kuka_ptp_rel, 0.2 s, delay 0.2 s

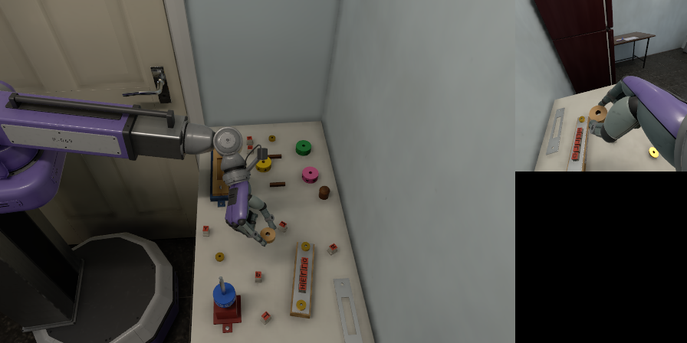R joints 13 84 91 -56 -70 143, 665 -305 204, 58 -42 -70, -59 -81 0, 12, tips 16 24 121, 15 70 123, 7 32 70, -8 29 65, -17 31 57. Torso joints 710. Base. Camera 590 -755 982, 8 63 -77, 99 -15 -2

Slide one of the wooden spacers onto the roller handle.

PTP_REL {A1 3.92, A2 0.38, A3 -25.7, A4 0.53, A5 2.36, A6 -2.66}
GRIP(0.0)
SET_middle({middle_x 0.0, middle_y 0.0, middle_z 0.9})
